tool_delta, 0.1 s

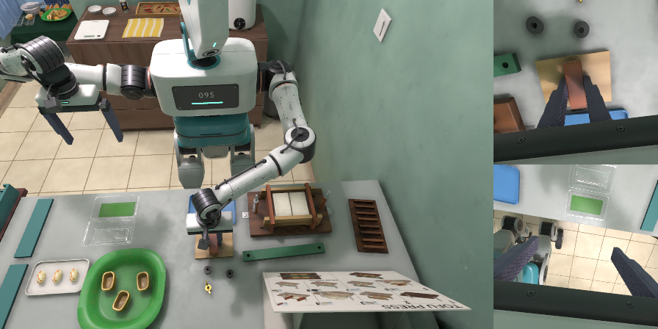R -422 601 533, 0 100 0, -100 0 -9, 128. L -91 885 340, 0 100 0, -100 0 -7, 27. Base. Camera 1712, 2 80 59, 100 -2 0

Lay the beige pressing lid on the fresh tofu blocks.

R500500500 L500500486500500500473 B500500500
